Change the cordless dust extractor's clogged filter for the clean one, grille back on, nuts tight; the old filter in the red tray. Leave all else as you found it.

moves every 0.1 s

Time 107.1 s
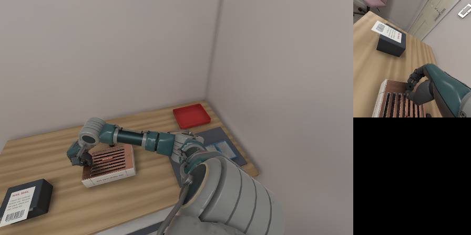C544 R405653339501600501400501510018t516529625i524564625m506561625r490540559l479540553e510613329 E436544

R500502499499446500500e486467525
R501501500499447500500r499501499l500501499
R501501500499446500500
R501502499498444500500
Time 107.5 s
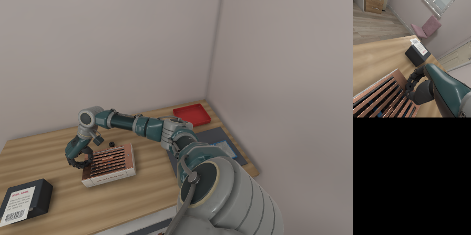C544 R405653339500600501420501440018t516530625i524564626m506562625r490542557l478541551e501603335 E436544

R501501499499443499500r500501499
R501501499499443499500
R501501498500444499500
R501501498500444499500
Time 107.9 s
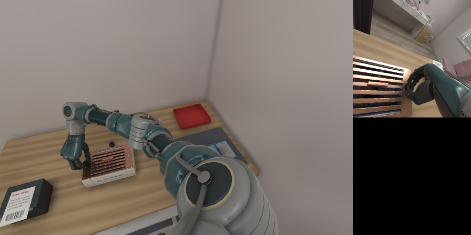C544 R405653339499600500486500401018t516530625i524564626m506562625r490542556l478542551e478596331 E436544

R502500498500451499500
R502500499500471499500
R502500499
hold
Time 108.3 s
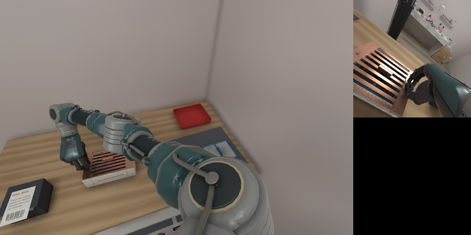C544 R405653339499600500531500405018t515530625i524564626m506562625r490542556l478542551e463588324 E436544

hold
R502498499
R502496499
R502496499
